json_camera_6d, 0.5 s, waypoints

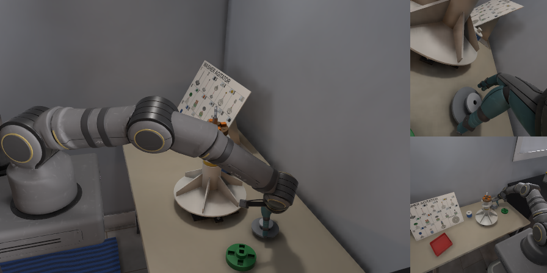R 167 233 906, -4 88 46, 20 -45 87, 81, tips 13 -8 104, 17 84 106, 3 87 106. Base. Camera 657, 5 -88 -47
{"arm": {"position": [0.167, 0.233, 0.906], "rotation": [-0.978, -0.133, 0.158, 0.202, -0.448, 0.871], "gripper": 0.081, "thumb": [0.013, -0.008, 0.104], "index": [0.017, 0.084, 0.106], "middle": [0.003, 0.087, 0.106]}, "base": [0.000, 0.000, 0.000]}

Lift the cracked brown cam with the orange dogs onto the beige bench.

{"arm": {"position": [0.109, 0.044, 0.864], "rotation": [-0.939, -0.204, 0.277, 0.340, -0.431, 0.836], "gripper": 0.081, "thumb": [0.013, -0.011, 0.103], "index": [0.018, 0.089, 0.104], "middle": [0.003, 0.089, 0.106]}, "base": [0.000, 0.000, 0.000]}
